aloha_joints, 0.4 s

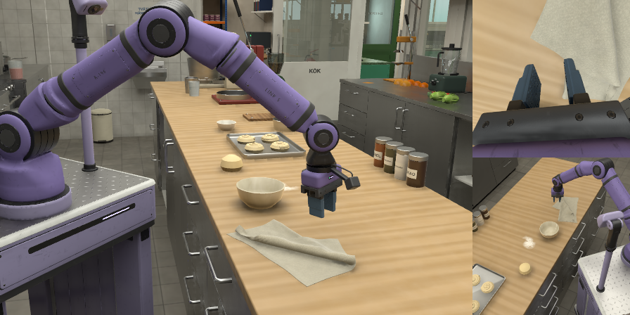R joints -15 51 15 80 -11 45 46, 906 246 990, 5 9 -99, -24 -97 -10, 35. Camera 1313 -803 1431, -51 82 -27, 85 53 1
[-0.270, 0.896, 0.254, 1.395, -0.199, 0.791, 0.804, 0.37]

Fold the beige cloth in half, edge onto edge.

[-0.336, 1.014, 0.225, 1.139, -0.234, 1.005, 0.775, 0.37]
